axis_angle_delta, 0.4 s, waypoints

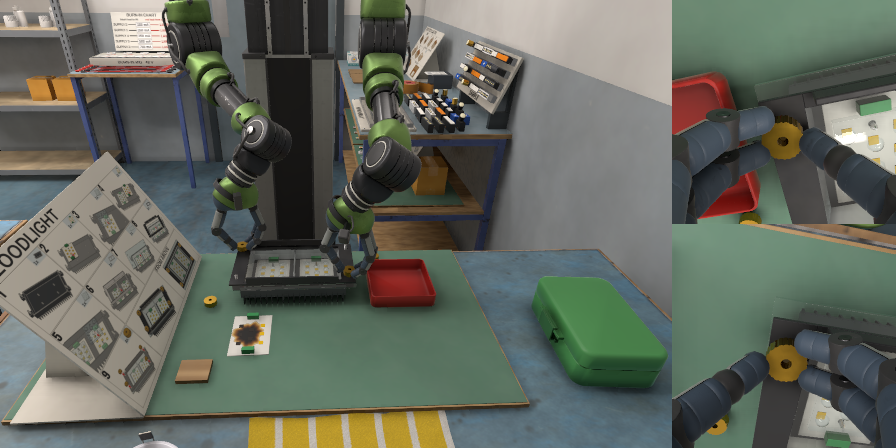R 389 -92 845, 1 0 -100, -27 96 0, 15, tips 0 -17 144, 12 15 146, -12 15 145. L 486 134 845, 1 1 -100, -30 -95 -1, 15, tips 0 18 144, 12 -14 145, -12 -14 146. Base. Camera 1183 71 1347, -87 4 -50, 5 100 1

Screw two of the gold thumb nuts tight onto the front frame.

right position: -0.1 0.1 0.0; rotation: 0.00 0.01 -1.00 61.5; gripper: 0.1; thumb: 0.0 1.3 -0.5; index: 0.0 -1.1 -0.4; middle: 0.0 -0.9 -0.3
left position: 0.0 0.2 0.0; rotation: 0.00 0.01 -1.00 62.3; gripper: 0.0; thumb: 0.0 -1.5 -0.6; index: 0.0 0.8 -0.3; middle: 0.0 0.9 -0.3
base: 0.0 0.0 0.0
